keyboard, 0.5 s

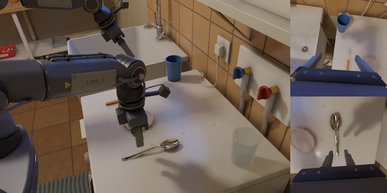R -67 502 487, 0 100 0, 29 0 -96, 35. L -110 400 870, 39 91 15, 33 1 -94, 110. Camera 587, -5 59 81, 100 9 0

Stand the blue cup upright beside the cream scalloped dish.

R> a66 r55 s42 L> d108 f46 w25 i6 q2 l16
